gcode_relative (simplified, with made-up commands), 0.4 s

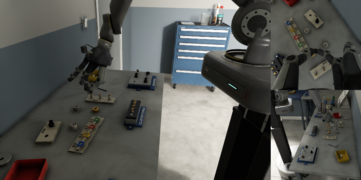R 535 -294 125, 41 26 -87, 56 -83 2, 7, tips 0 -17 175, 30 102 174, 0 14 178, -30 96 176. Camera 508 483 483, -19 -88 -44, -98 21 2

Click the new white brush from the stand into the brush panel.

G91 G1 X-67.4 Y-65.2 Z0.0 A-0.2 B-0.2 C-1.5 S0.0
